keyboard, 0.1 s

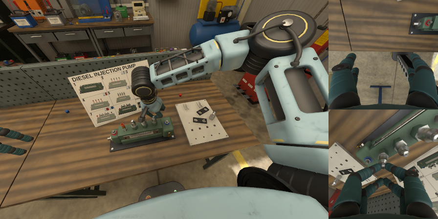R -43 415 310, 9 97 23, -94 0 35, 5, tips 18 -11 130, 19 10 131, -19 5 128, -19 -5 128. L -444 290 94, 0 100 0, 98 0 22, 112, tips 19 66 131, 19 -66 131, -19 -66 131, -19 66 131. Base. Head -13 52. Camera 596, 0 78 62, 100 0 0

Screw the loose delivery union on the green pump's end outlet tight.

R> d2 s3 e12 x5
